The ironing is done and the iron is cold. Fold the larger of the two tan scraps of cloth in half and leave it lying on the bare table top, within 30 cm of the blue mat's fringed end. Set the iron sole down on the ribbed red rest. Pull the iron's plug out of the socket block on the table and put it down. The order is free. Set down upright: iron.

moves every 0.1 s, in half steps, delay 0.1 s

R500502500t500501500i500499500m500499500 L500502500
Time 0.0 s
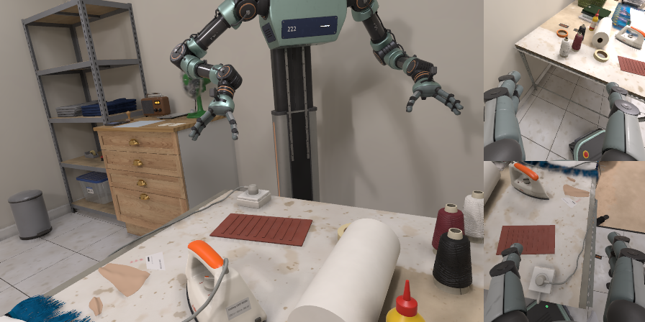C515 R472544502472573438407496537126t500425646i512573647m488573647e443478598 L656543516478553418403491521126t500575645i512426647m488426647e671492640

Rt500502499i500495500m500495500
Rt500515504
R502502502t500538508
Rt500539506
Rt500543499
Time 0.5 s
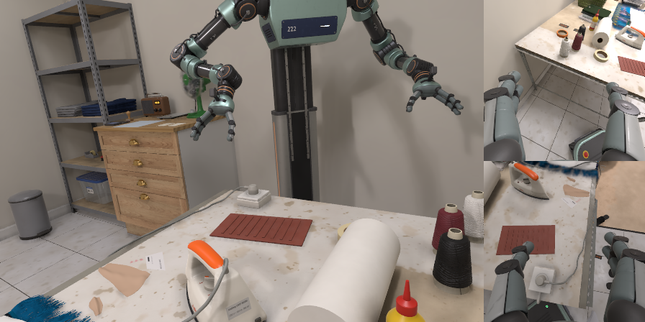C515 R472544502472573438407496537094t500457653i512568647m488568647e443478598 L656543516478553418403491521126t500575645i512426647m488426647e671492640

Rt500544490
Rt500542484
Rt500538477
Rt500528474
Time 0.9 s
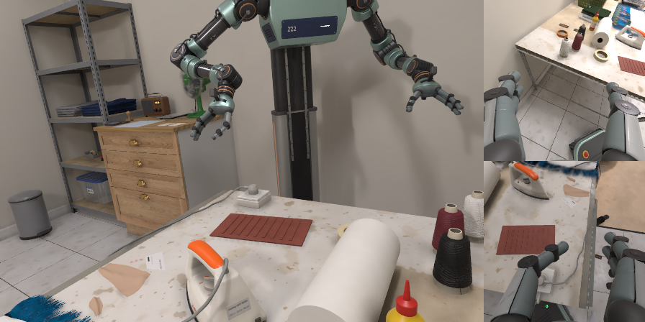C515 R472544502472573438407496537042t500510637i512568647m488568647e443478598 L656543516478553418403491521126t500575645i512426647m488426647e671492640

Rt500518474
Rt500509478
Rt500504488
R500502500t500501494
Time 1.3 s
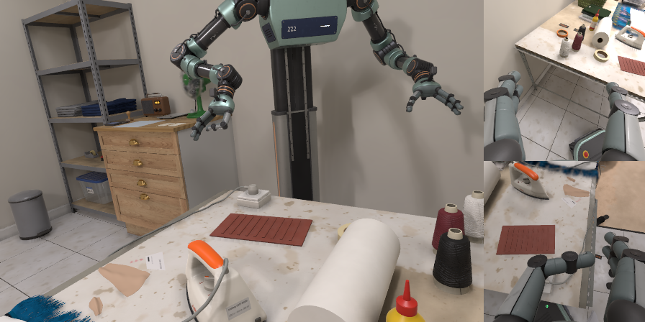C515 R472544502472573438407496537023t500528608i512568647m488569647e443478598 L656543516478553418403491521126t500575645i512426647m488426647e671492640

Rt500500497
hold
R500504500t500500497
Rt500499497
hold
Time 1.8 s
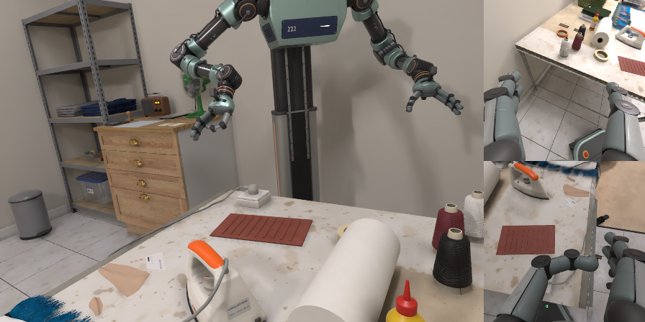C515 R472544502472573438407495537023t500528604i512569647m488569647e443478598 L656543516478553418403491521126t500575645i512426647m488426647e671492640

R502502502
hold
R498502498500500502500t500500501
R489502487502498506500t500501502
R477502476505494512500t500501501
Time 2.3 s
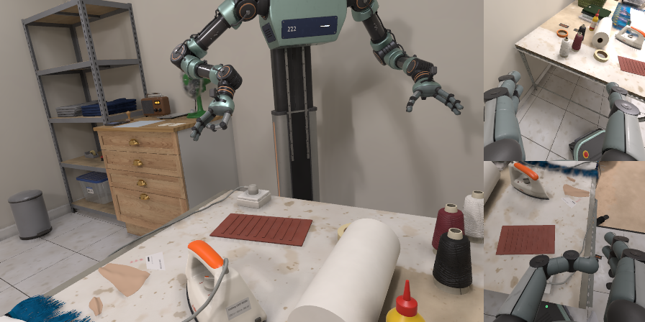C515 R472544501471573438407495537024t500527603i512569647m488569647e443479598 L656543516478553418403491521126t500575645i512426647m488426647e671492640

R462502461509490521500t500500498
R453502451510488527500t500499497
R447498444512488529500
R444494442516488529500
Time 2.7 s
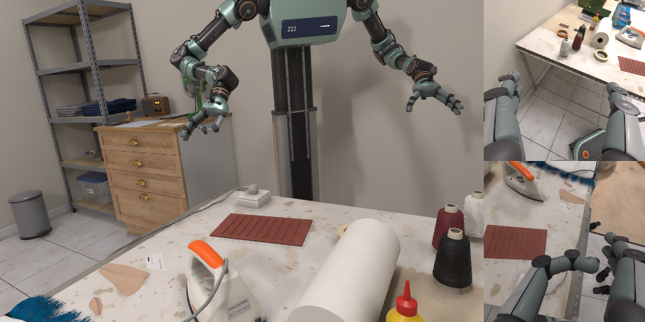C515 R463544492464572441407477529024t500527602i512569647m488569647e444482591 L656543516478553418403491521126t500575645i512426647m488426647e671492640

R443490444518488529500
R443486444518486527500
R443484446520486525500t500500501
R441480444522486526500
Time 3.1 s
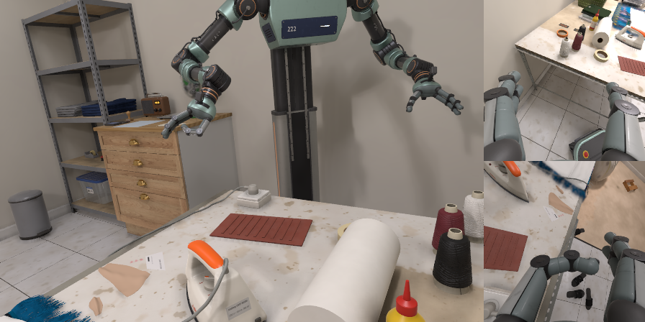C515 R451541480455571446412455515025t500527602i512569647m488569647e446485581 L656543516478553418403491521126t500575645i512426647m488426647e671492640

R441476446525486524500
R443472448525486522500t500501502
R447470450525484518500
R449468453527484514500t500500501
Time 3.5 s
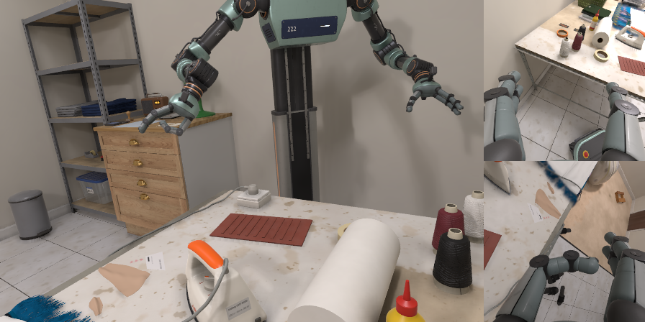C515 R438536468448572454420440497024t500527603i512569647m488569647e449486570 L656543516478553418403491521126t500575645i512426647m488426647e671492640

R451466457527482512500t500499498
R455464459527480510500t500499497
R460462461528478506500
R464460464528476504500
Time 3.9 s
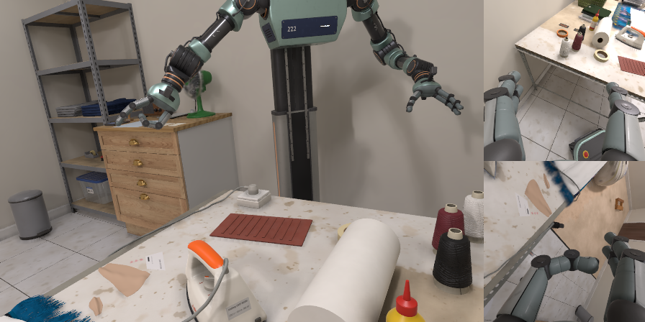C515 R427528458448577463427437473025t500527602i512569647m488569647e451484558 L656543516478553418403491521126t500575645i512426647m488426647e671492640

R468462468526476502500
R474462470524474498500
R480462473520472495500t500500501
R484460475520472495500
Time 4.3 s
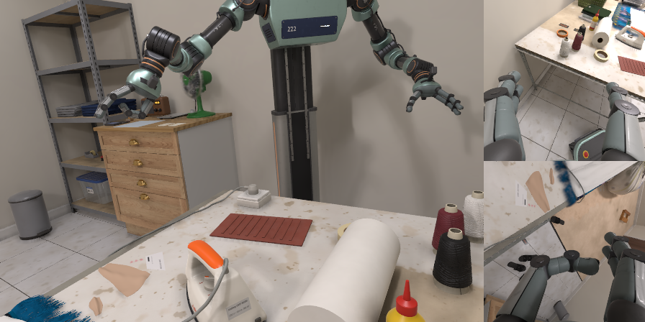C515 R421520451455584469434446448025t500527601i512569647m488569647e453480547 L656543516478553418403491521126t500575645i512426647m488426647e671492640

R487460477518470493500t500501502
R493462480515468491500t500501502
R497462482513468491500t500501502
R499462482511468491500t500500501
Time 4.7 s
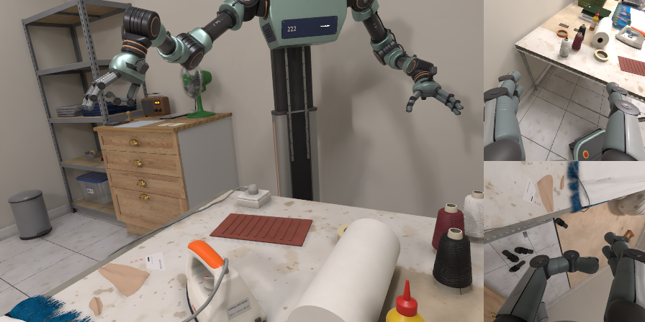C515 R419512445467590471445457428024t500528603i512569647m488569647e455474538 L656543516478553418403491521126t500575645i512426647m488426647e671492640

R503462484507466488500t500499498
R505464486505466488500t500499497
R507464486503468490500
R509468489503472492500
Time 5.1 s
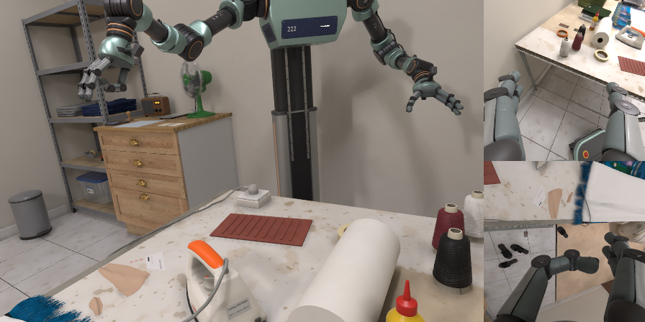C515 R420504441482594470462465414025t500527602i512569647m488569647e456467532 L656543516478553418403491521126t500575645i512426647m488426647e671492640

R509476493500478494500
R506484496500486496500t500500501
R502492500500494498500
hold
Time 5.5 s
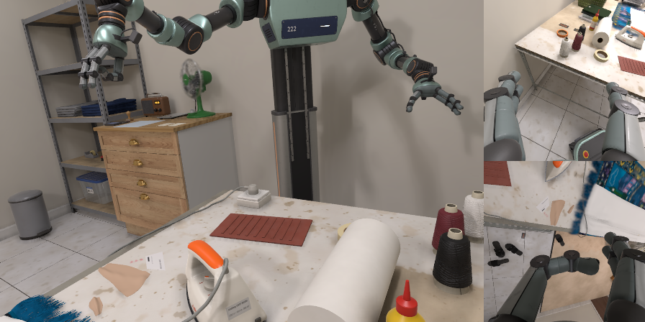C515 R421499439490595469473467409025t500527602i512569647m488569647e457463529 L656543516478553418403491521126t500575645i512426647m488426647e671492640

Rt500501502
hold
Rt500500501
Rt500499498
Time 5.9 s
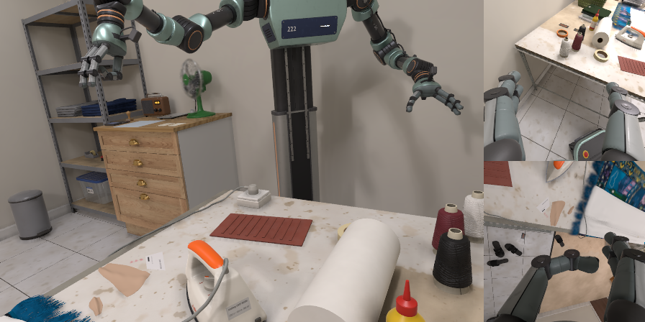C515 R421499439491595469473467409024t500527604i512569647m488569647e457463529 L656543516478553418403491521126t500575645i512426647m488426647e671492640

R502498506
hold
Rt500500499
hold
hold
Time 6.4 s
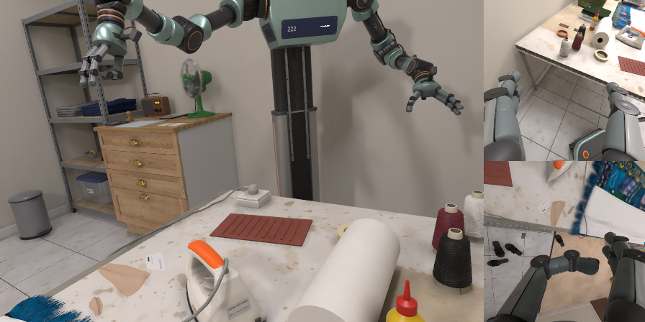C515 R421499440491595469473467409025t500527601i512569647m488569647e456464530 L656543516478553418403491521126t500575645i512426647m488426647e671492640

Rt500500501
R502504504 L502506502
R502510504t500501502e502508496 L502512502e502508500
R500518502t500501502e502514496 L500520502e504516498
R502524502t500501502e502522496 L500526502e506522498
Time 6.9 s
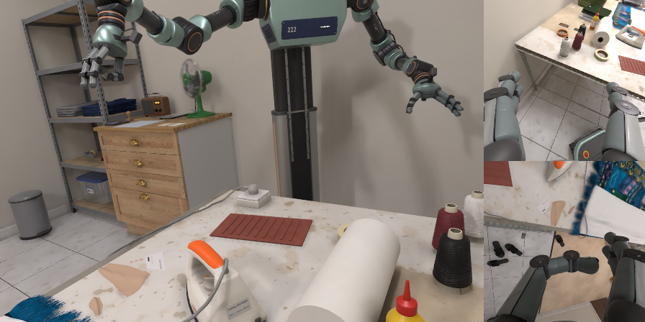C515 R421501440491595469473467409024t500528603i512569647m488569647e456466530 L656545516478553418403492521126t500575645i512426647m488426647e671494640

R502528502t500500501e502528496 L500530502e506528498
R502536504t500499498e500534498 L502538502e506534498
R500540504t500499497e500538498 L502544502e502538498
R500546504e502540498 L502548502e498544498
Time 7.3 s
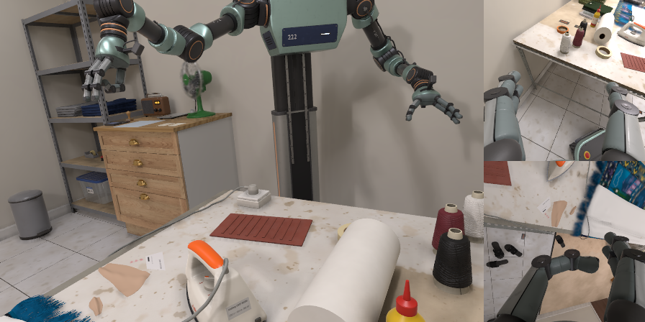C515 R421508440491595469473467409024t500527602i512569647m488569647e456473530 L656553516478553418403492521126t500575645i512426647m488426647e671502641

R502552502e502542498 L500552502e494546498
R502550502e502542498 L500552502e496546498
R502546502t500500501e502540498 L502548502e500542498
R500538502e500536496 L502540502e506536498
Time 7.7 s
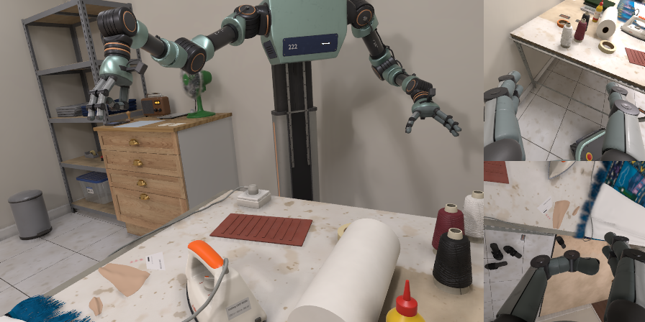C515 R421519440491595469473467409024t500527601i512569647m488569647e456483530 L656564516478553418403492521126t500575645i512426647m488426647e669512640

R502538504t500500501e500536496 L500538502e506536498
R502540504t500500502e500538498 L500542502e504540498
R500540504e500538498 L502544502e502540498
R500538502t500501502e502536496 L502542502e504538498
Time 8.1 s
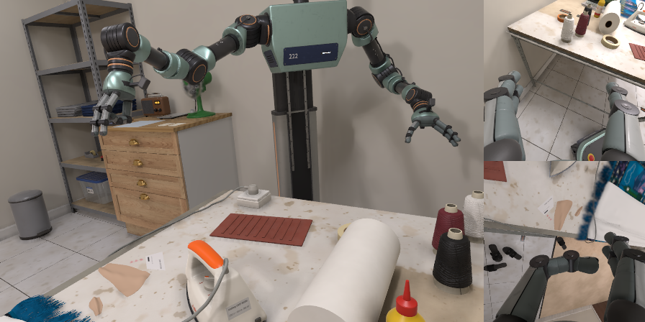C515 R421528440491595469473467409024t500527604i512569647m488569647e456491530 L656572516478553418403491521126t500575645i512426647m488426647e669521640

R502542502t500501500e502538496 L500542502e504540498
R502542502t500500498e502540496 L500542502e504540498
R502542502t500499497e500540498 L502544500e502540498
R502540504e500538498 L502544502e502538498
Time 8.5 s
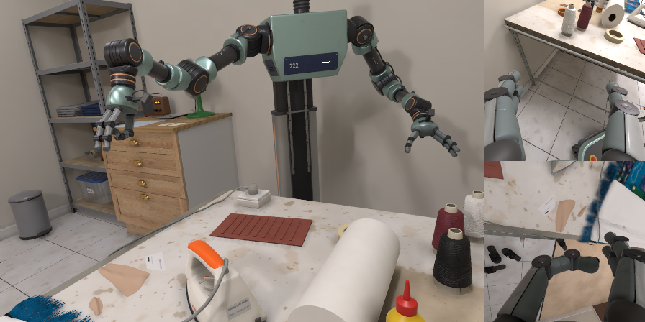C515 R421537440491595469473467409024t500527602i512569647m488569647e456500530 L656581516478553418403491521126t500575645i512426647m488426647e670529640

R502540504e500538498 L500542502e502538500
R500540502e502536496 L500542502e504538500
R500540502e502536496 L502542502e504538498
R502540502t500500501e500536498 L502542500e504538498
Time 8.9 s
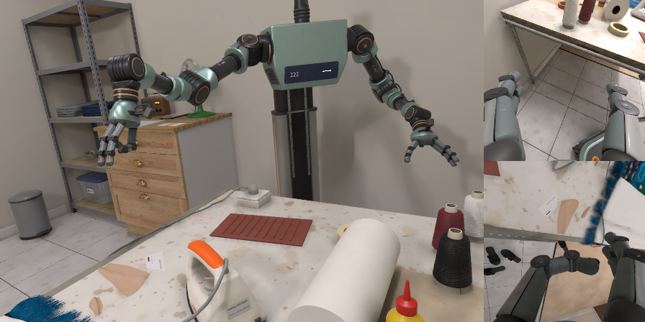C515 R421545440491595469473467409025t500527601i512569647m488569647e456509530 L656590516478553418403491521126t500575645i512426647m488426647e669538640

R502540502e500538498 L502542502e504538498
R500540502t500501502e500538498 L500542502e504538500
R500540504e500538496 L500542502e504538500
R502538504t500501502e500538498 L500540500e504538498
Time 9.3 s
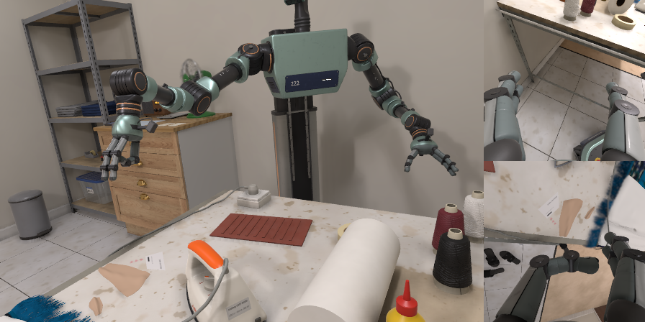C515 R421554440491595469473467409024t500528603i512569647m488569647e456518530 L656599516478553418403491521126t500575645i512426647m488426647e669547640

R502538502t500500501e500536496 L502540500e506536498
R500540502t500499498e502536496 L502542502e506536500
R500542502t500499497e502538496 L502544502e502540500
R502542502e500538498 L500544502e502540500
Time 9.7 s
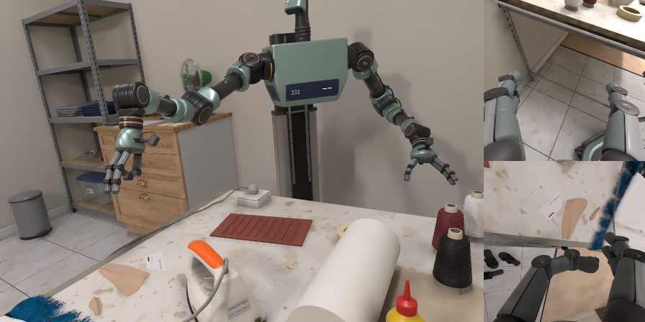C515 R421562440491595469473467409024t500527602i512569647m488569647e456526530 L656607516478553418403491521126t500575645i512426647m488426647e670555640

R502540502e500538498 L500542502e504538500
R502540502e500538498 L500542502e504538500
R500540502e500538498 L502544500e502540498
R500540504t500500501e500538498 L502542500e504540498
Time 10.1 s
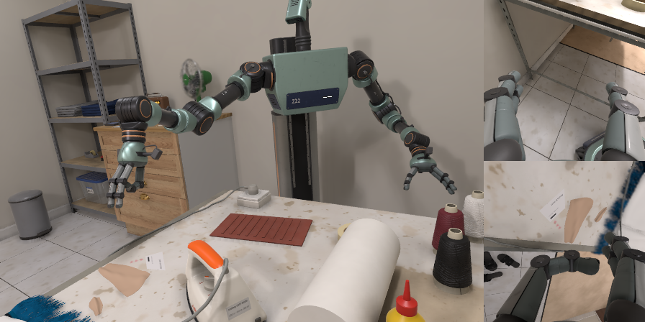C515 R421571440491595469473467409025t500527601i512569647m488569647e456535530 L656616516478553418403492521126t500575645i512426647m488426647e669564640

R502540502e500538498 L500540502e506538500
R502542502t500500502e502538498 L500544502e504538500
R502542502t500501502e502538496 L502544502e504540498
R500540502t500501502e500538498 L502542500e504538498
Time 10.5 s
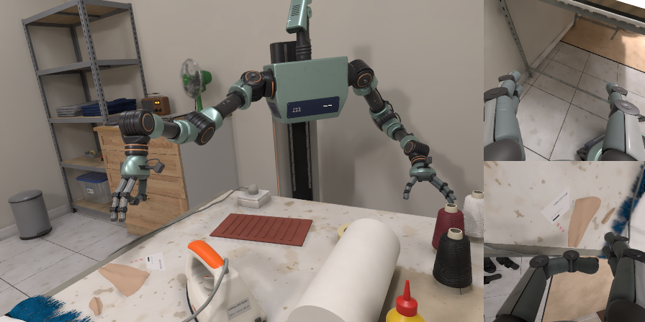C515 R421580440491595469473467409024t500527603i512569647m488569647e456544530 L656625516478553418403491521126t500575645i512426647m488426647e670573640

R500540502t500500501e500538498 L500542502e504540500
R500540502t500499498e500538498 L500542502e504538500
R502542504t500499497e500540498 L500544502e502540500
R502542502e500538498 L502544500e504540498
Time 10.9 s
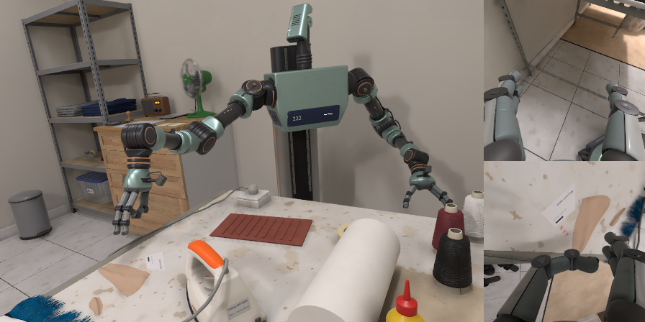C515 R421589440491595469473467409025t500527602i512569647m488569647e456553530 L656634516478553418403491521126t500575645i512426647m488426647e670582640

R500540502e500538496 L502542500e506538498
R500534502e500536496 L500536500e510534501
R500528502e500534496 L500530502e514530501
R502522502t500500501e500524496 L500524502e512522501
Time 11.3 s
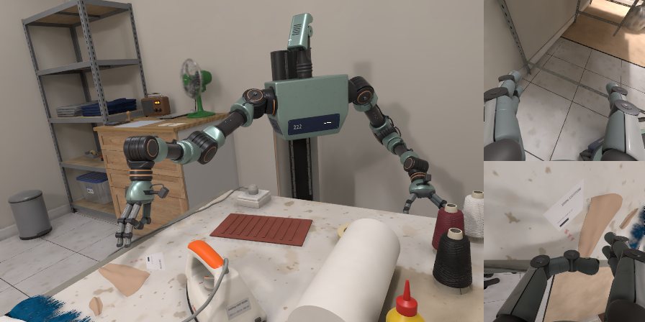C515 R421597440491595469473467409025t500527601i512569647m488569647e456561530 L656641516478553418403492521126t500575645i512426647m488426647e671590640

R502514502e500514498 L502518502e506514498
R500508502t500501502 Le502506498
hold
Rt500501502 L500504500
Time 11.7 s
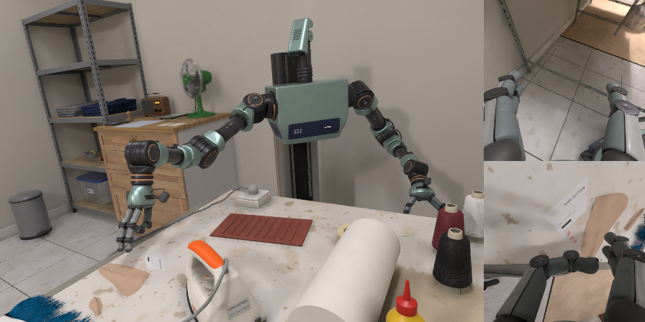C515 R421598440490594469473467409024t500528603i512569647m488569647e456563530 L656643516478553418403492521126t500575645i512426647m488426647e671592641

R502502502t500500501
Rt500499498
Rt500499497
R500510498502500498500
R497530492508500497500
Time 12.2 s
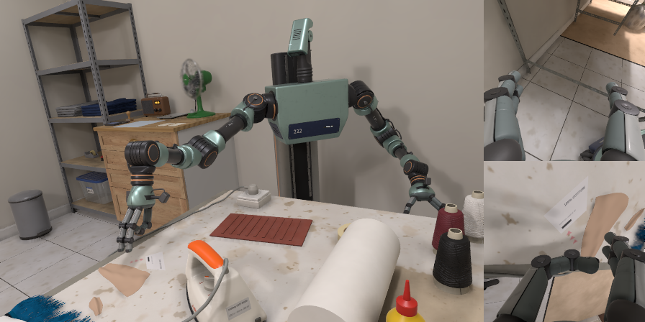C515 R421599440491595469473467409025t500527602i512569647m488569647e457563529 L656643516478553418403492521126t500575645i512426647m488426647e671592640

R495544488510500497500
R497544488510500499500
R498538494508500499500t500500501
R502530498
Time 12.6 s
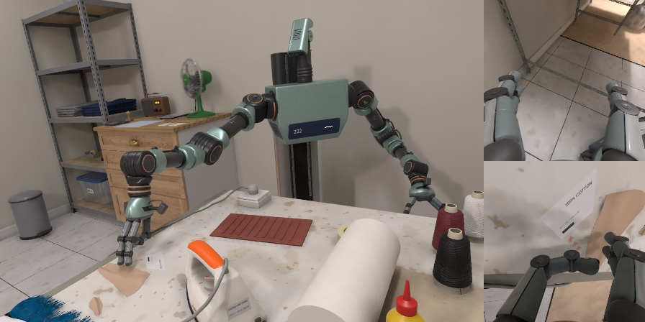C515 R420607437493597476472475407025t500527601i512569647m488569647e463556520 L656643516478553418403491521126t500575645i512426647m488426647e671592640

R500522502t500501502
R500514502
Rt500501502
Rt500500501
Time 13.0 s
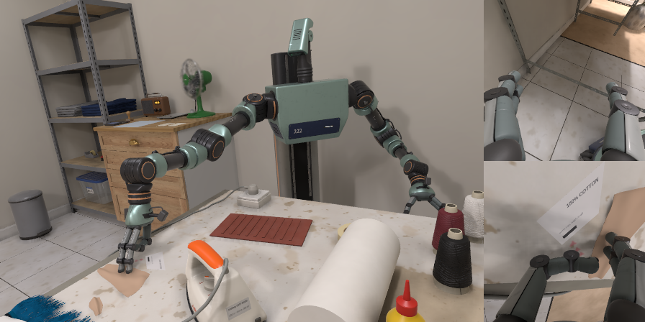C515 R420610437493597476472475407026t500528603i512570646m488570646e464556520 L656643516478553418403491521126t500575645i512426647m488426647e671592640

Rt500499498
R504510506504502498500
R508510507504510498500
R512508505504518500500m500498501
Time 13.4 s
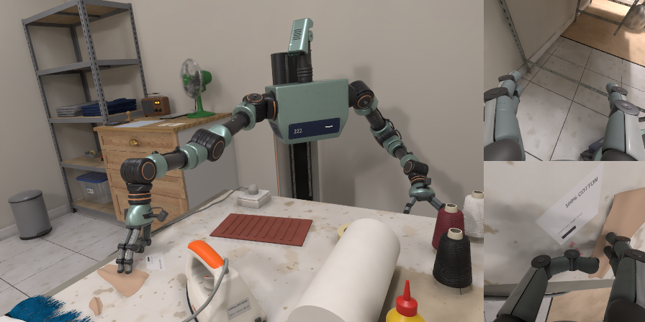C515 R421610437493597476471474408027t500527602i512571646m488571646e464557520 L656643516478553418403491521126t500575645i512426647m488426647e671592640

R514508505502526500500
R516506505502532498500t500500501i500498501
R518506507504534498500
R518506505504536498500
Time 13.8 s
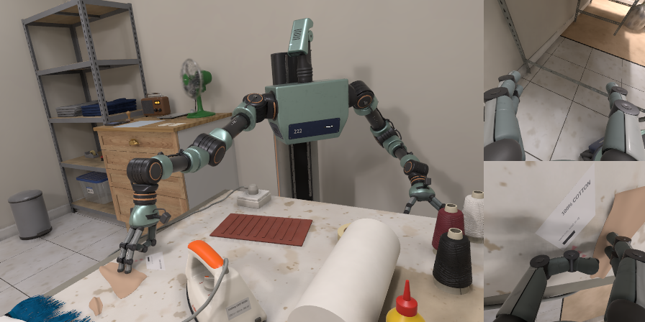C515 R423610437488597477454474415028t500527602i512571646m488572646e465561521 L656643516478553418403491521126t500575645i512426647m488426647e671592640

R516506503502538498500
R514506503502536498500
R514506503502536498500
R514506503502536498500t500501501
